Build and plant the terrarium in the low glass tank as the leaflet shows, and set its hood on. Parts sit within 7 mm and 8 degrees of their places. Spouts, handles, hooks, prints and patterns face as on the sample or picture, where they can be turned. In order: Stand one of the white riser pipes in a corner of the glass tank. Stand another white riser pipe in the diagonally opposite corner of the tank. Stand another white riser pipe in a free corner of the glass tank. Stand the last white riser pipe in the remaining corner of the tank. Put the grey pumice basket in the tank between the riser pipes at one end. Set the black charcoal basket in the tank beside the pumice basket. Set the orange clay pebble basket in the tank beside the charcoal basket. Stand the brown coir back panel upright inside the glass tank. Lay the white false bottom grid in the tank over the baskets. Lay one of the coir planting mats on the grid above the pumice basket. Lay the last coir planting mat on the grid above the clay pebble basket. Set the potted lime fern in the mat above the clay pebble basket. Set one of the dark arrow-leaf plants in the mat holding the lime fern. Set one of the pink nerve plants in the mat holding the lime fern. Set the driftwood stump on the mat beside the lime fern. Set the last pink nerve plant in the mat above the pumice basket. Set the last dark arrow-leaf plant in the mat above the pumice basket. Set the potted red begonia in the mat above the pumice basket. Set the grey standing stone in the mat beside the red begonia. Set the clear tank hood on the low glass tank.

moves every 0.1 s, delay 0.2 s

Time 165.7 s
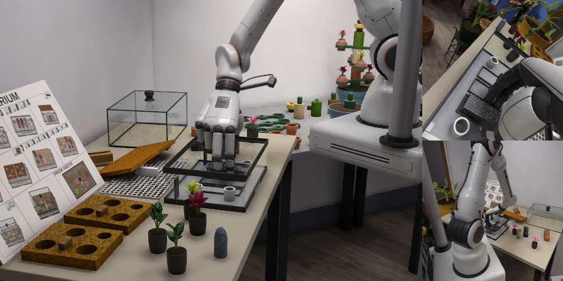C517 R512618588501600500472501404033t521539677i534593678m509593678r486561580l469559573e575471611

Rt500498500i500502500m500502500
hold
Ri500502500m500502500r500499502l500499502
Ri500502500l501497504
Rr500498508l501496505
Rr500498506l500500505
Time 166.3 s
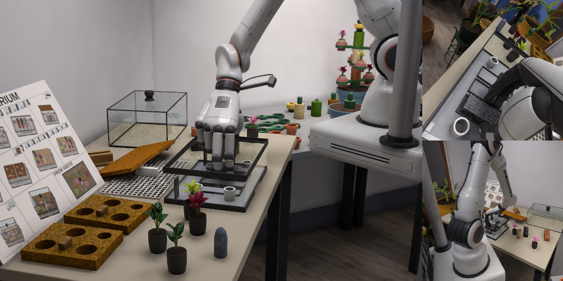C517 R512618588501600500472501404039t521536677i534596678m509596678r486560581l469559574e575471611

Rr500499504l501499505
Rr500500503l501500503
R501498500t501498500i500502500m500503500r500500503l501500502
R501490500t501496500i500503500m500504500r500500503l500500503
R501481500t500497500i500503500r500500503
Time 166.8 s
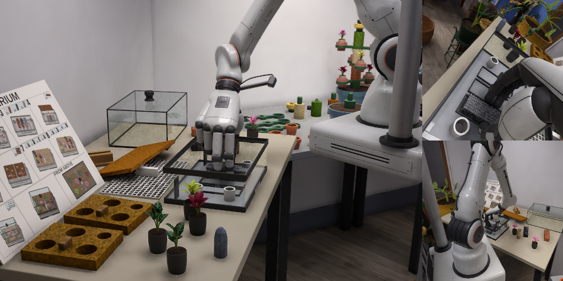C517 R512618588501600500472501404040t521536677i534597678m509597678r486558589l470556581e575471611

R501471500r500500503
R501466501500502500500r500499502l501500501
R500469505501509499500l501500501
R499477509503515498500
R498483513503517498500
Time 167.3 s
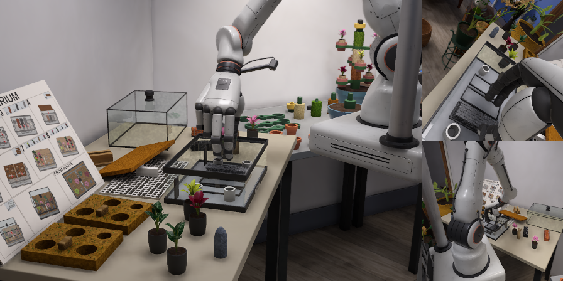C517 R512605588501600501469501405047t521532677i534601678m509601678r486557593l470556584e585466609

R497486515503517499500
R497490516503517498500
R497492516503518498500
R496493516503518499500
R497494515503517499500
